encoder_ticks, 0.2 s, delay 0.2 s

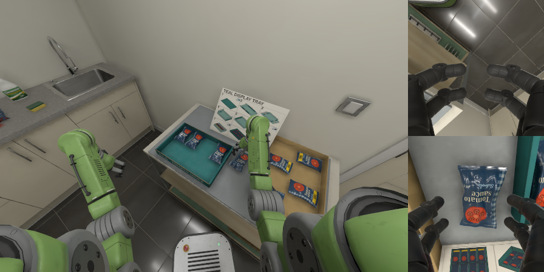R joints 10 -8 60 62 120 149 61, 500 -271 88, 0 1 -100, 67 74 1, 86, tips 19 -51 146, 18 51 147, -18 51 147, -18 -51 147. L joints 29 -15 73 61 105 165 -14, 435 394 135, 0 0 -100, 0 100 0, 24, tips 19 20 131, 18 -20 131, -18 -20 131, -18 19 130. Torso joints 759. Base. Camera 110 -7 752, 65 -6 -76, -9 -100 0
2166,1953,2728,2753,3408,3745,2743,86,19,-51,146,18,51,147,-18,51,147,-18,-51,147,2379,1878,2876,2737,3239,3926,1886,24,19,20,131,18,-20,131,-18,-20,131,-18,19,130,759,0,0,2048

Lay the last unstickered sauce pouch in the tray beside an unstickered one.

2163,2018,2597,2779,3474,3660,2871,77,19,-46,146,18,47,147,-18,46,147,-18,-47,147,2379,1878,2876,2737,3239,3926,1886,24,19,20,131,18,-20,131,-18,-20,131,-18,20,131,759,0,0,2048
